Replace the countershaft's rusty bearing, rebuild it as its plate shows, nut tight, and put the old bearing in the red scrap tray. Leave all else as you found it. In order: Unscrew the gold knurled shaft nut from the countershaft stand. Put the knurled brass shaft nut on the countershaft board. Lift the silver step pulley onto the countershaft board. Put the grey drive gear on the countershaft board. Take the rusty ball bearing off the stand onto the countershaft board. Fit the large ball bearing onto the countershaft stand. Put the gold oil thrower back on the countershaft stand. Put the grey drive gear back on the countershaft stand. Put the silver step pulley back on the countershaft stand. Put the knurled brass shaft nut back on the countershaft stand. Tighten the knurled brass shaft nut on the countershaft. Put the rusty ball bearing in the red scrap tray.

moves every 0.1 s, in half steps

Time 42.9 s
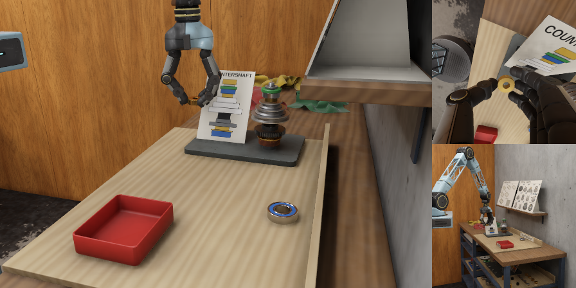C522 R484561475503600500600497501033t500475675i530520677m500532679r470521676e418397453

R422562528501482502500
R425566528501482502500
R430568528498484501500
R444568523498488501500
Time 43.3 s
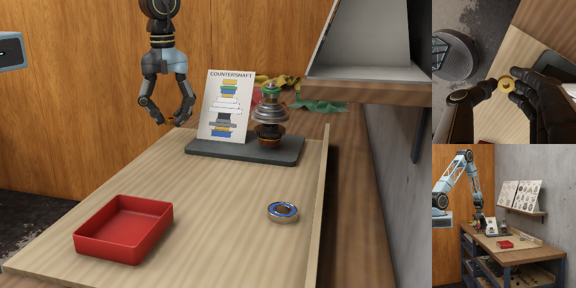C522 R468576481502600500599498513033t500475675i530520677m500532679r470521676e420401460

R460562517501492502500
R479548506
R494530502
R498516501
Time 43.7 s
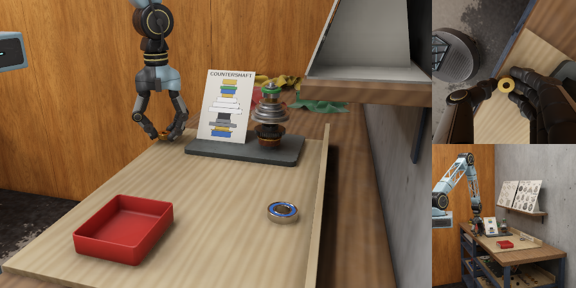C522 R464585483501600500599499516033t500475675i530520677m500532679r470521676e426408464

R500508500
hold
hold
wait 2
Rt500494500i500505501m500504500r500506501
